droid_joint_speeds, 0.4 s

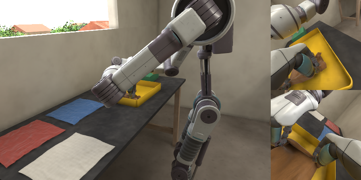R joints 28 32 -22 92 70 -83 -62, 597 -205 39, 0 1 -100, 13 99 1, 0, tips 22 50 153, 29 68 153, 6 63 154. L joints 57 22 -83 102 67 -54 -25, 438 -184 38, -1 0 -100, 13 99 0, 1, tips 21 -46 153, 30 -67 154, 6 -68 154. Torso joints 569. Base. Camera 22 1040 565, 28 -90 -35, -96 -29 -3

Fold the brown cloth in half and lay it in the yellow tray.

[0.00, 0.00, 0.00, 0.00, 0.00, 0.00, 0.00, 1.00, 0.000, 0.000, 0.000, 0.000, 0.000, 0.000, 0.000, 0.000, 0.000, 0.00, 0.00, 0.00, 0.00, 0.00, 0.00, 0.00, 0.93, -0.001, 0.007, 0.000, -0.001, -0.006, 0.001, 0.000, -0.009, 0.000, 0.000, 0.000, 0.000, 0.000]
